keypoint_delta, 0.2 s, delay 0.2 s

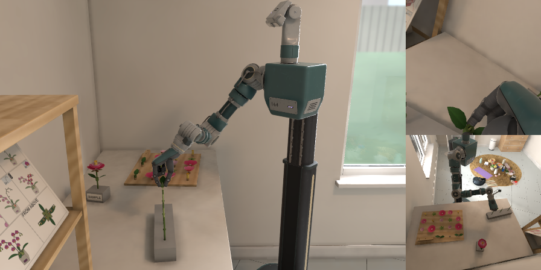R -154 566 1285, -1 98 -21, -99 -4 -13, 0, tips 16 36 124, 16 58 125, 7 45 62, -10 43 56, -22 42 51. Base. Camera 727, 0 28 96, 100 0 0

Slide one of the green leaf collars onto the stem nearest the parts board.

R500510500496499499505499500t501511497i502490496m500500500r500499500l500500500 B500500500
